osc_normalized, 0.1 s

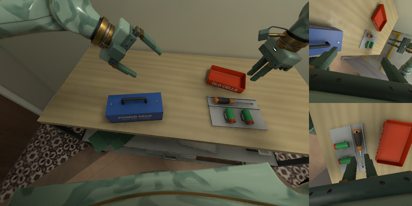R 450 -421 186, 0 16 -99, 99 -12 -2, 20. L 459 -2 267, 0 -71 -71, -1 -71 71, 110. Base. Camera 143 -6 521, 54 -5 -84, -9 -100 0

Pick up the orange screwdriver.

[0.000, 0.000, -0.080, -0.070, -0.002, -0.001, 0.63, 0.000, 0.000, 0.000, 0.000, 0.000, 0.000, -1.00, 0.000, 0.000, 0.000]
